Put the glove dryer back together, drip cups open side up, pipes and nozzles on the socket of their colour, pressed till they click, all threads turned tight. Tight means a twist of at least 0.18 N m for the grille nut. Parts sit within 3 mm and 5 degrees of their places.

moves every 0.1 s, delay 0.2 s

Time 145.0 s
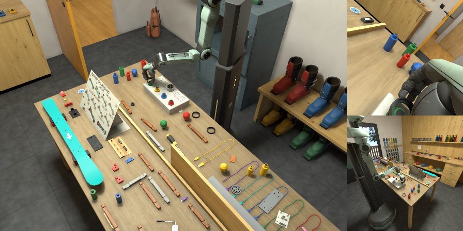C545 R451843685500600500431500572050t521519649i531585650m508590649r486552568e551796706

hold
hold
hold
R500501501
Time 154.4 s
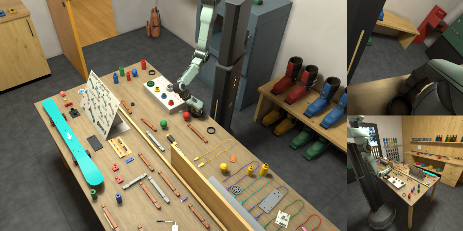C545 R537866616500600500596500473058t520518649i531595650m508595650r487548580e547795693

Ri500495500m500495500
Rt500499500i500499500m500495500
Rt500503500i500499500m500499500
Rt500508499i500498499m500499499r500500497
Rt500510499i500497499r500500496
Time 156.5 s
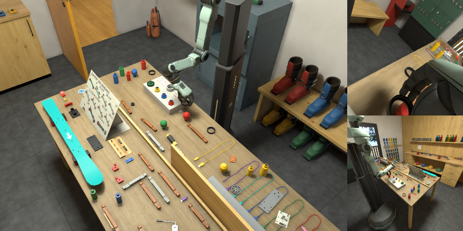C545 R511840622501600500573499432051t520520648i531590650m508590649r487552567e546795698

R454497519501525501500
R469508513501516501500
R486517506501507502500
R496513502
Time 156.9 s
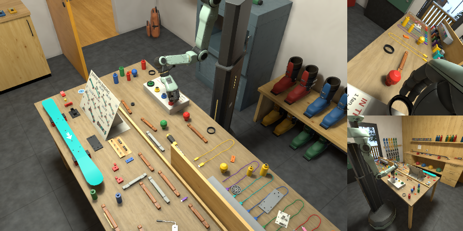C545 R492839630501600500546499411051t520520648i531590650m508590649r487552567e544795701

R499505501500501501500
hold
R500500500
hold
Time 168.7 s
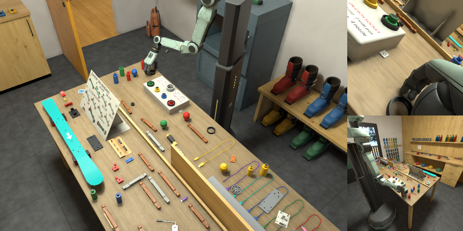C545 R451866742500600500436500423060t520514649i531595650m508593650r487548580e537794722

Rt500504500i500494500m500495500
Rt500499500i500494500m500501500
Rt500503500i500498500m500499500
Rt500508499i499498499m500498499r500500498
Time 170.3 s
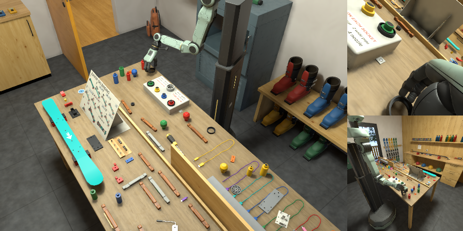C545 R451856739500600500436500423051t520517649i531588650m508588650r487550570e540795719

R500473458r500501499
R501475457
R502477456
R504480455
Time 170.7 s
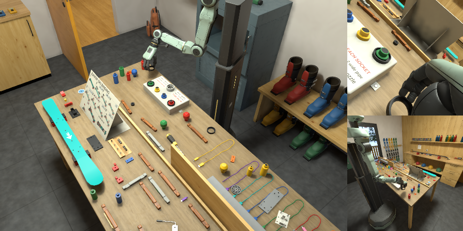C545 R452842723500600501436500423051t520517649i531588650m508588650r487551568e546796713

R506484454
R509490453
R512495452
R514500453
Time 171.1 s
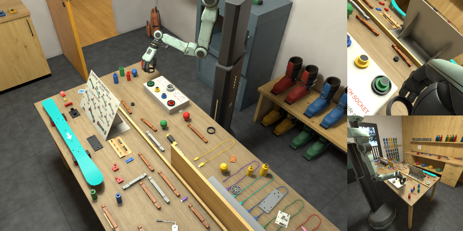C545 R454834702500600501436501423051t520517649i531588650m508588650r487551567e552796710

R517505454
R518508455
R518510457
R516512461
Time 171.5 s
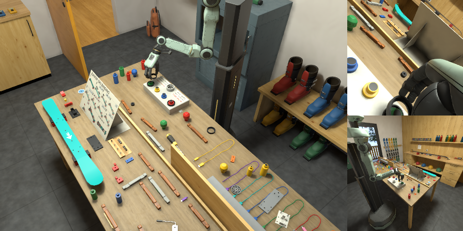C545 R460835681500600501436501423051t520517649i531588650m508588650r487551567e560796709

R510516476
R504519491
R501513499
R500505500
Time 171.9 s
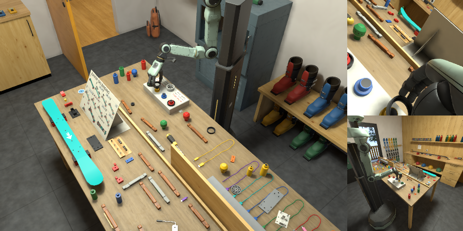C545 R466841667500600501436501423051t520517649i531588650m508588650r487551567e565796710

hold
hold
hold
R499500501
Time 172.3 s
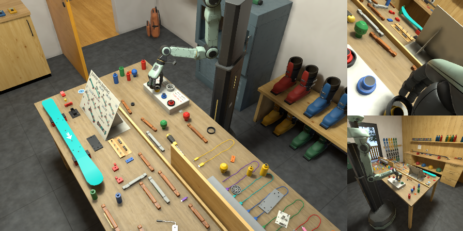C545 R466843667500600500436500423051t520517649i531588650m508588650r487551567e565796710

R499502502
R500509501
R500515500
R500518500
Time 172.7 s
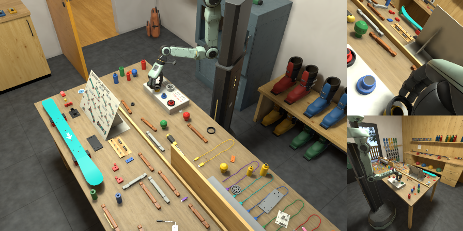C545 R466844667500600500436500423051t520517649i531588650m508588650r487551567e565796710

R500517500
R500510500
R500503500
hold
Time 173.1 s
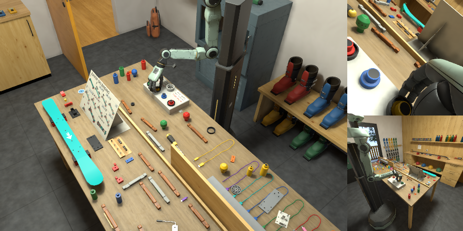C545 R466851667500600500436500423051t520517649i531588650m508588650r487551567e565796710

hold
Rt500505500i499498500m500498500
Rt500501500i500499500m500499500
Rt500499500i500501500m500501500
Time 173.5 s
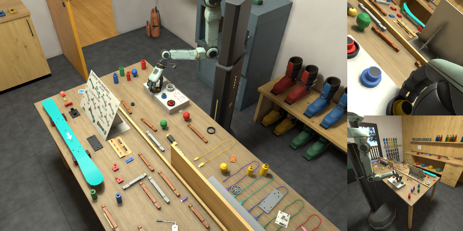C545 R466851667500600500436500423052t520517649i531588650m508588650r487551567e565796710

hold
Rt500499500i500501500m500501500
Rt500499500i500501500m500502500
Rt500495500i500505500m500505500r500500501
Rt500495500i500509500m500509500r500498506
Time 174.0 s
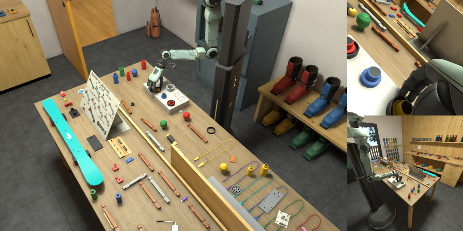C545 R466851667500600500436500423056t520515649i531590650m508590650r487551567e565796710

Rt500497500
Rt500501500r500499506
Rr500499506
Rt500502500r500499506
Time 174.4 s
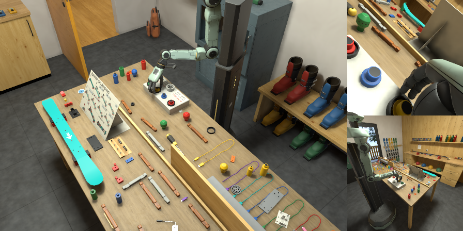C545 R466851667500600500436500423068t520511649i531598650m508599650r487549573e565796710

hold
hold
R501489500
R502478497500499500500t500499500i499502500m500502500
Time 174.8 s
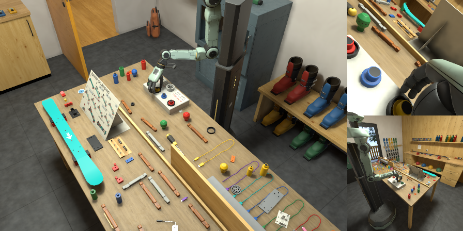C545 R466851667500600500436500423066t520513649i531598650m508599650r487548579e565796710

R510478481500493500500t500495500i499505500m500505500
R519483465500487500500
R523487457500484499500i500503500
R525489453500483499500t500499500
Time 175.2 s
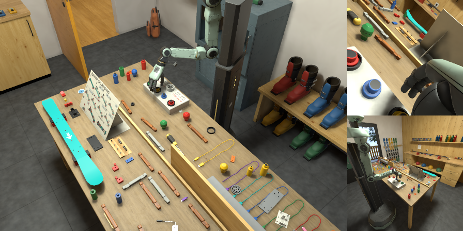C545 R470843659499600500444500417074t519510649i530603650m508603650r487548579e565796711

R525490453499482500500
R526490454499482499500
R527490454499482499500
R529492454499482499500
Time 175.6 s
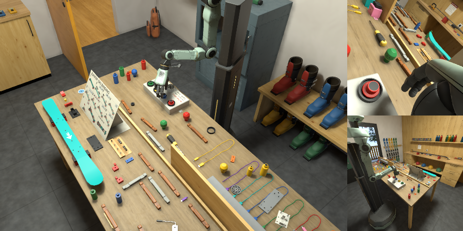C545 R481838639500600501468501405076t519509649i530603650m508604650r487548579e559796710

R531494456499482499500
R534496458499482499500
R537498460499482500500
R539501463499482500500
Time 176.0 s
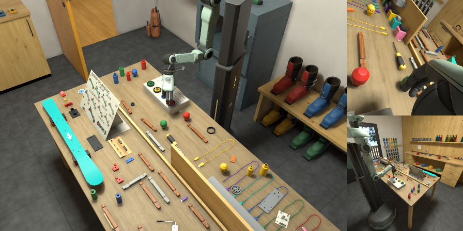C545 R495835619500600501495501400076t519509649i530603650m508604650r487548579e553796706

R541503465499483499500
R544506468499483499500
R545508471499483499500
R546510473499484499500
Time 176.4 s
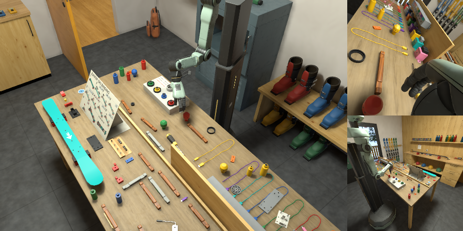C545 R513836603499600501522501402076t519509649i530603650m508604650r487548579e550796700

R547511475499485499500
R548512476499485499500
R547513476499484499500
R547513477499484499500
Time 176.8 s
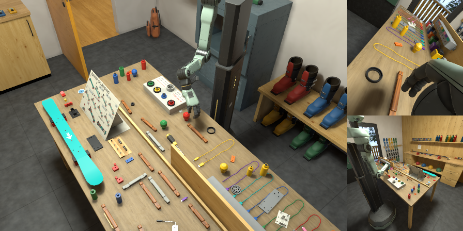C545 R533841592499600501544501410076t519509649i530603650m508604650r487548579e550795694

R547513477499485499500
R544516478500486499500
R535524483500489499500
R524530488499492499500
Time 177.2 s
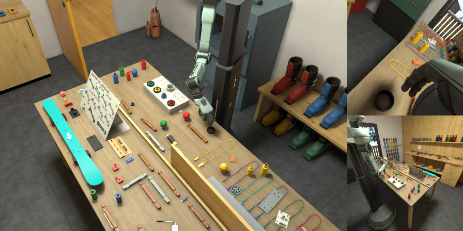C545 R554847582499600501564501423076t519509649i530603650m508604650r487548579e551793685

R512531494
R504526498
R500515501
hold
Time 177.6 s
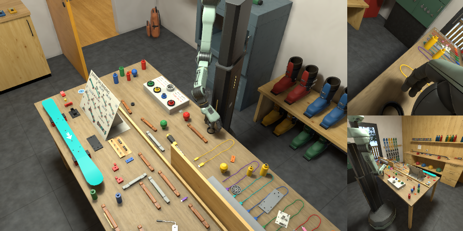C545 R561860578500600501569501428076t519509649i530603650m508604650r487548579e551792680

R500501500
hold
hold
hold
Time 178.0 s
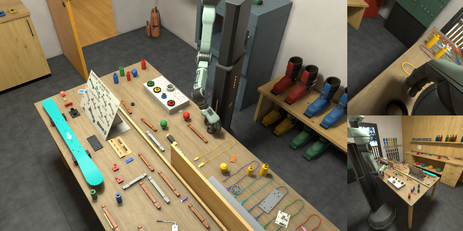C545 R561861578500600500569500428076t519509649i530603650m508604650r487548579e551792680

R499506500
R499512500
R499512500
R499508500
R500504500
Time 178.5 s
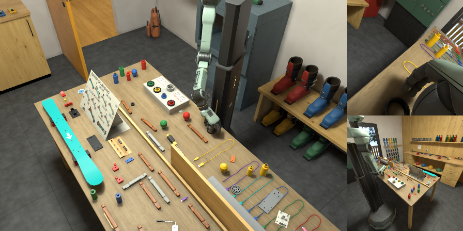C545 R560865578500600500569500428076t519509649i530603650m508604650r487548579e551792679

hold
hold
hold
Rt500503500i500498500m500496500
Rt500505500i500496500m500495500
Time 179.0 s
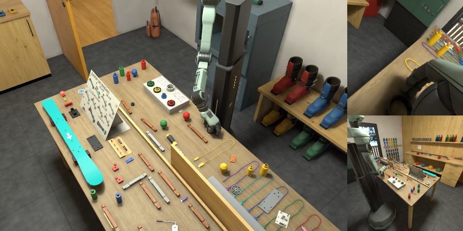C545 R560866578500600500569500428076t519509649i530603650m508604650r487548579e551792679

Rm500495500
Rt500504500i500496500m500495500
Rt500504500i500496500m500495500
Rt500504500i500496500m500495500
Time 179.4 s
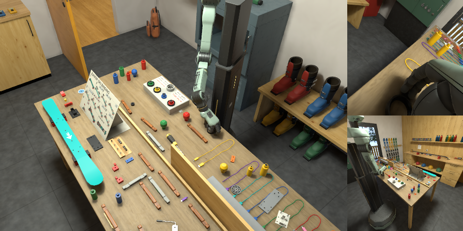C545 R560866578500600500569500428066t520513649i530599650m508598650r487548579e551792679

Rt500504500i500495500m500495500
Rt500504500i500495500m500495500
Rt500504500i500495500m500495500
Rt500504500i500494500m500494500
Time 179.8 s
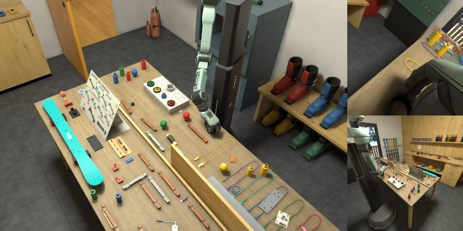C545 R560866578500600500569500428054t520518649i530593650m508591650r487548579e551792679

Rt500499500i500494500m500500499
Rt500503499i500499499m500499499
Rt500508499i500499499m500498499r500500498
Rt501510499i500498499m500496499r500500496
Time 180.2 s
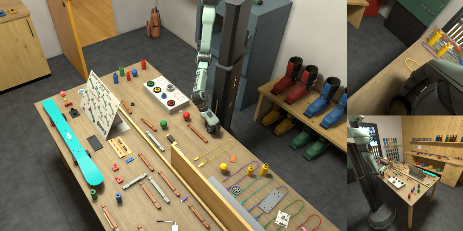C545 R560866578500600500569500428053t520517649i531589650m508589650r487548579e551792679

hold
Ri500496500m500495499r500500496
Rr500500497
Rt500508499r500500497
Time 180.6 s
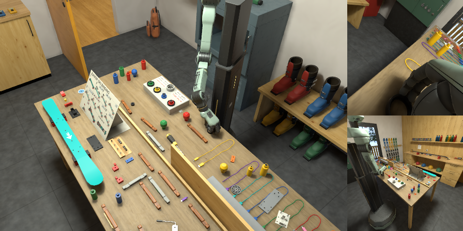C545 R560866578500600500569500428051t520519649i531591650m508589650r487549575e551792679

Rr500501497
R500494500
R500484501r500501497
R494473504500501500500
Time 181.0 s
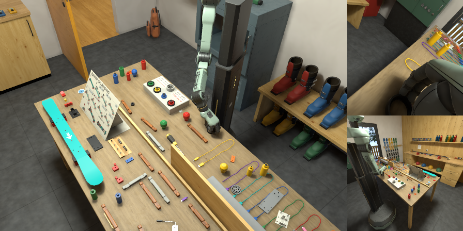C545 R560865578500600500569500428051t520519649i531590650m508589650r487549571e551792680

R484464508500504500500r500501497
R473465514500507500500
R463472519501509500500
R457479522501510500500
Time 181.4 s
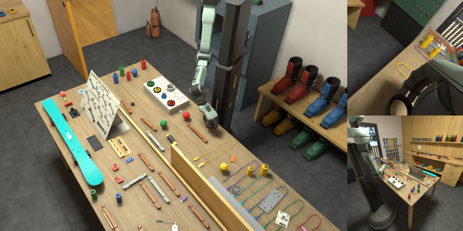C545 R553851582500600499565499424051t520519649i531590650m508589650r487550568e551794685

R456481522501511500500
R456481522501512500500i499496499r500501500
R455482523501512501500
R455483524501511501500
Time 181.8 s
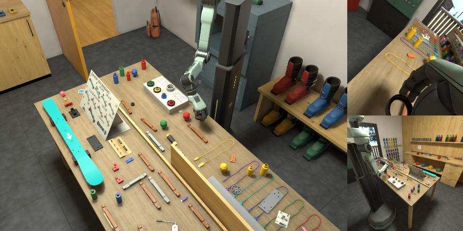C545 R532841593501600499549499413051t520519649i531590650m508589650r487551568e549795693

R456485527501512500500
R457487529501513500500
R458490532501513501500
R460494535501513501500
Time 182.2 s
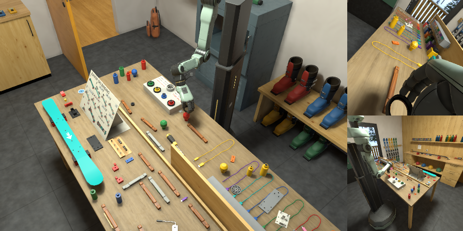C545 R515835604501600499534499406051t520519649i531590650m508589650r487551568e549796698

R463497538501513501500
R465500541501514501500
R467504542501514500500
R468506543501514500500
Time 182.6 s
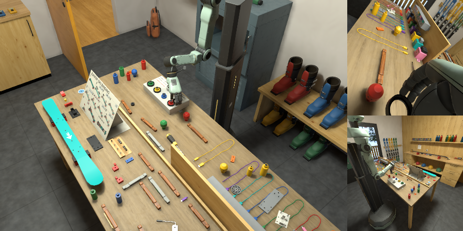C545 R498833620500600499514499401051t520519649i531590650m508589650r487551568e552796705

R469507544501514501500
R471508544501513501500
R471508543501513501500
R477512533501511501500
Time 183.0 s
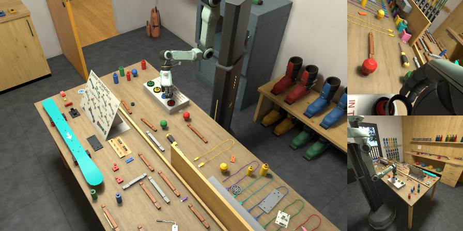C545 R485835640501600499493499400051t520519649i531590650m508589650r487551568e556796709

R488520518
R496519506501502500500
R499509501
hold
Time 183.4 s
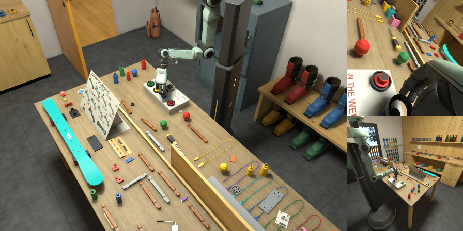C545 R479842649501600499483499401051t520519649i531590650m508589650r487551568e558796709

hold
hold
hold
R500501500501500501500
R501502501501500502500
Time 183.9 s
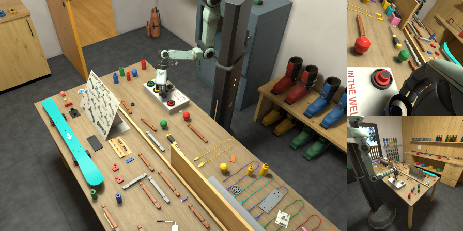C545 R479842649500600500483500402051t520519649i531590650m508589650r487551568e559796709

R501509501
R501516500
R500519500
R500518500
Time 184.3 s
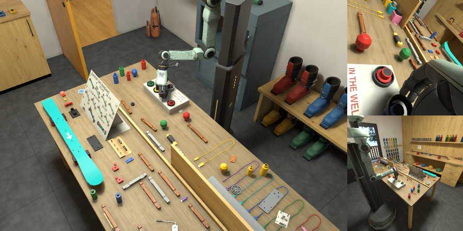C545 R479846650499600501483500402051t520519649i531590650m508589650r487551568e560796710

R500511500
hold
hold
Rt501506500i500497500m500497499
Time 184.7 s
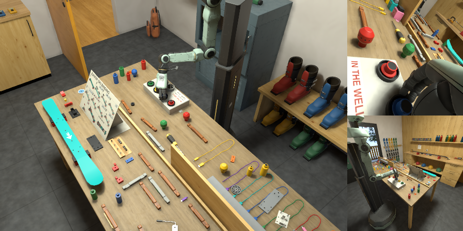C545 R479851650499600501483500402051t520519649i531590650m508589650r487551568e560796710

Rt500502500i500499500m500499500
Rt500499500i500501500m500501500
hold
Rt500499500i500501500m500501500
Rt500499500i500501500m500501500
Rt500497500i500503500m500503500
Rt500494500i500506500m500508500r500499503
Rt500496500i500506500r500497507
Rt500499500r500497508
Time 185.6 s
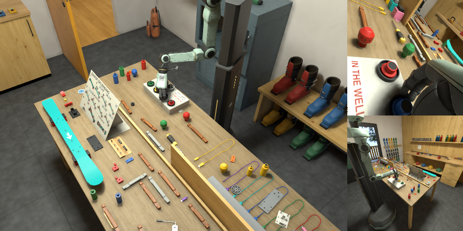C545 R479851650499600501483500402060t520515649i531594650m508594650r487551568e560796710

Rr500499507
Rr500500505
hold
Rr500500502
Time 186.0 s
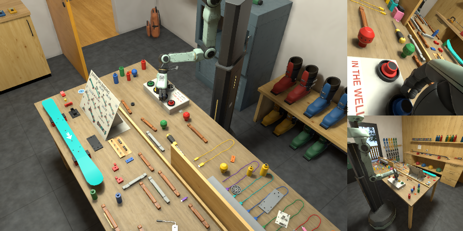C545 R479851650499600501483500402066t520514649i531598650m508598650r487549578e560796710

hold
hold
R500489500
R498478502
R491470508500502500500
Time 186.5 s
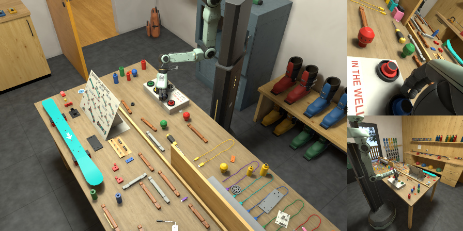C545 R479850650499600501483500402065t520514649i531598650m508598650r487549579e560796710

R483467516500505500500t500502500i500498500m500498500
R473478525500509500500t500505500i500495500m500495500
R465491533500511499500t500504500i500498500m500498500
R462498536500511499500t500501500i500499500
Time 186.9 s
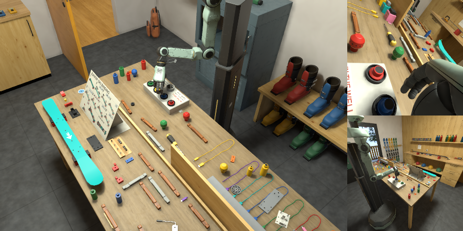C545 R471837657498600500475500403062t520516649i531596650m508596650r487549579e556796709

R461500536501511500500m500499500
R462500536501512500500t500504500i500497500m500497500r500500499
R462499535501512500500t500501500i500499500m500499500r500500501
R462499536501511501500t500502500i500499500m500499500r500499500
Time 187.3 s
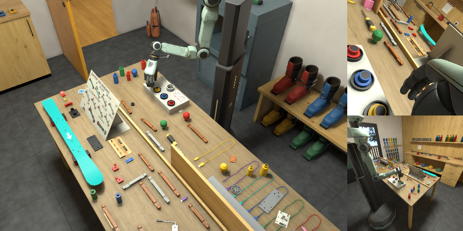C545 R455837673500600500458500409058t520518649i531595650m508594650r487549579e547796708

R462500536500511501500t500499500r500500501
R462500536500512500500
R462500536501512500500
R462499535501512501500
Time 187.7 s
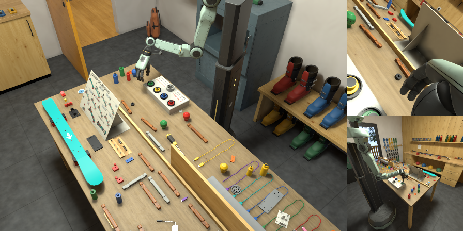C545 R438837689500600499443500418056t520519649i531594650m508593650r487548580e535794710

R462499535501512501500
R462500536501511500500
R462500536500511500500
R462499535500512501500
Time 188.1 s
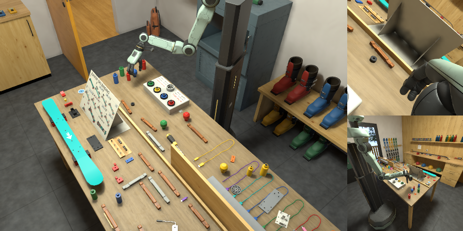C545 R421836705501600500429500429056t520518649i531594650m508593650r487549580e522790715

R462499535501512501500
R462499536501512501500
R463499535501511501500
R463500534501511501500
